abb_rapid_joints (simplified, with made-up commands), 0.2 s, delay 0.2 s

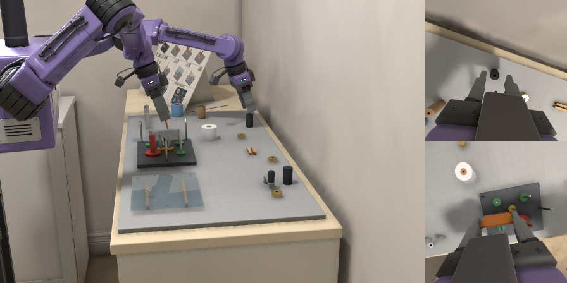R joints 133 9 62 109 -50 -77 116, 433 16 124, 31 -8 -95, -11 -99 4, 67. L joints 107 6 43 40 -32 -73 47, 734 163 85, 31 2 -95, 5 -100 0, 43. Torso joints 673. Base. Camera 230 -1585 574, 20 93 -32, 98 -22 -2
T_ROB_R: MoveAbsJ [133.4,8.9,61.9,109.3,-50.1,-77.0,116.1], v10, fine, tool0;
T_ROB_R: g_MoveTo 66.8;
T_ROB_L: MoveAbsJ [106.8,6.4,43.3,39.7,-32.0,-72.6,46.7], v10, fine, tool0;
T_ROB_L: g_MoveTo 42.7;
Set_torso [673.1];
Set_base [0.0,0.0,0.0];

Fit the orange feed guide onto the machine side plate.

T_ROB_R: MoveAbsJ [131.5,6.3,60.3,111.1,-54.6,-73.4,119.7], v60, fine, tool0;
T_ROB_R: g_MoveTo 57.9;
T_ROB_L: MoveAbsJ [107.1,6.5,43.2,40.1,-32.1,-72.5,46.9], v10, fine, tool0;
